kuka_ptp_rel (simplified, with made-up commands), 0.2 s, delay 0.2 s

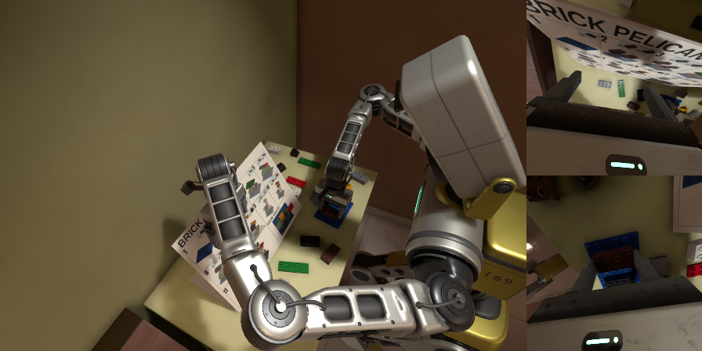R joints 91 31 -106 122 -97 77 8, 325 -81 35, 0 0 -100, 99 -11 0, 62. L joints 111 39 -97 81 -75 99 -138, 503 220 240, 0 0 -100, 0 -100 0, 110. Torso joints 299. Base. Camera 194 496 851, 38 -56 -73, -87 -49 -8

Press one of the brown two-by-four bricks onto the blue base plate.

R: PTP_REL {A1 -0.09, A2 -0.10, A3 -0.04, A4 -0.08, A5 -0.08, A6 -0.05, A7 0.04}
R: GRIP(52.2)
L: PTP_REL {A1 -0.02, A2 -0.03, A3 -0.01, A4 -0.07, A5 0.00, A6 0.00, A7 -0.04}
